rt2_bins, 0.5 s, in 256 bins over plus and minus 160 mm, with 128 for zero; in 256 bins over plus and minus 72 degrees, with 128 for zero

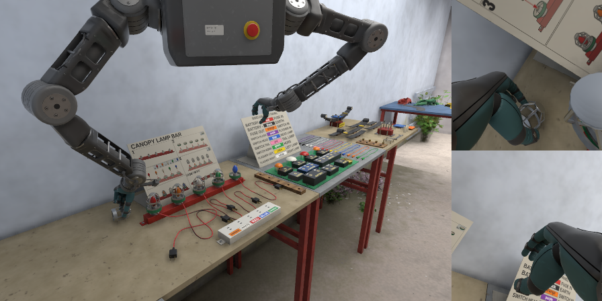R 318 -272 326, 57 10 -82, 80 15 58, 42, tips 15 18 124, 24 75 126, 6 75 125, -10 40 66. L 179 367 32, -9 30 -95, -97 -26 1, 28, tips 15 -17 124, 15 -77 125, 6 -44 65, -10 -42 57. Base. Camera -821 251 588, 90 -28 -32, -31 -95 -2

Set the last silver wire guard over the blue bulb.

0 128 128 128 128 128 128 144 128 128 128 128 128 128 128 128 128 128 128 128 125 127 146 128 128 128 220 128 128 128 128 128 128 128 127 126 128 127 127 128 128 128
